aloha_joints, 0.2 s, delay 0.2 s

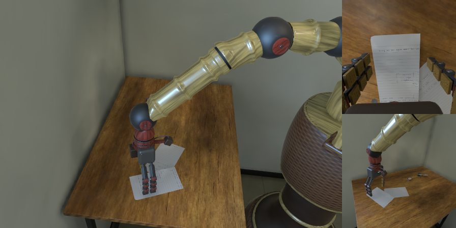R joints -65 55 21 51 0 52 -4, 359 699 39, 0 1 -100, 93 -36 0, 107. Torso joints 218. Camera -174 1039 834, 60 -50 -62, -62 -78 3
[-1.131, 0.960, 0.370, 0.894, 0.002, 0.903, -0.070, 0.81, 0.218]

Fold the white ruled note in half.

[-1.106, 0.904, 0.397, 0.949, 0.001, 0.877, -0.101, 0.38, 0.218]
